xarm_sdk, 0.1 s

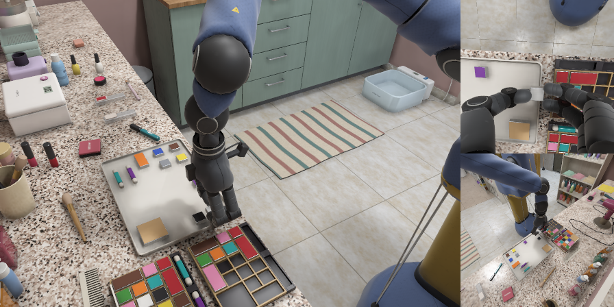R 617 -484 54, -5 -4 -100, 25 97 -5, 18, tips 0 -21 159, 15 20 160, -15 20 160. Base. Camera 966 -55 667, -53 -56 -64, -73 68 0
arm.set_servo_cartesian([616.5, -483.7, 54.0, -177.2, -2.2, 165.2])
arm.set_gripper_position(103)
arm.move_thumb(0.0, -21.2, 159.1)
arm.move_index(15.2, 19.7, 160.2)
arm.move_middle(-15.2, 19.7, 160.0)
base.move(0.0, 0.0, 0.0)

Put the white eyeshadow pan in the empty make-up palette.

arm.set_servo_cartesian([644.9, -438.5, 53.7, -176.3, -3.2, 165.7])
arm.set_gripper_position(21)
arm.move_thumb(0.0, -15.1, 155.8)
arm.move_index(15.2, 15.1, 158.3)
arm.move_middle(-15.2, 15.1, 158.1)
